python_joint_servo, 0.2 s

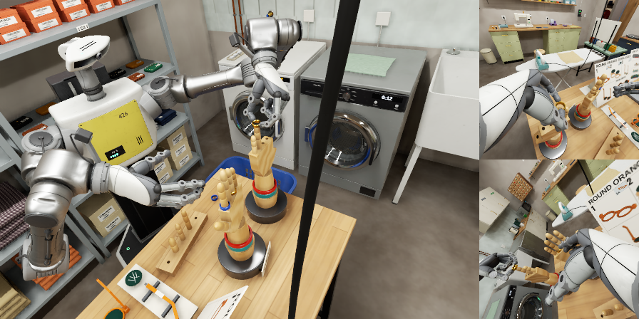R joints 65 31 -5 90 -108 82 -96, 658 -14 324, -10 95 -28, 95 0 -32, 104, tips 9 -10 133, 25 112 135, 7 113 135, -11 113 131. L joints 81 63 -33 77 -88 82 -132, 680 203 338, -4 -60 -80, -100 -4 7, 9, tips 17 -33 122, 19 -68 124, 7 -48 73, -11 -45 65. Torso joints 608. Base. Camera 1120 -190 728, -62 45 -65, 67 74 -12
right.servo_j([1.136, 0.542, -0.094, 1.565, -1.878, 1.424, -1.669])
right.gripper.move(0.104)
right.move_thumb(0.009, -0.010, 0.133)
right.move_index(0.025, 0.112, 0.135)
right.move_middle(0.007, 0.113, 0.135)
right.move_ring(-0.011, 0.113, 0.131)
left.servo_j([1.405, 1.105, -0.575, 1.335, -1.530, 1.428, -2.298])
left.gripper.move(0.009)
left.move_thumb(0.017, -0.033, 0.122)
left.move_index(0.019, -0.068, 0.124)
left.move_middle(0.007, -0.048, 0.073)
left.move_ring(-0.011, -0.045, 0.065)
torso.move(0.608)
base.move(0.000, 0.000, 0.000)

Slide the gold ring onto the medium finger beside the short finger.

left.servo_j([1.416, 1.102, -0.591, 1.329, -1.537, 1.450, -2.293])
left.gripper.move(0.000)
left.move_thumb(0.017, -0.036, 0.121)
left.move_index(0.019, -0.064, 0.123)
left.move_middle(0.007, -0.048, 0.072)
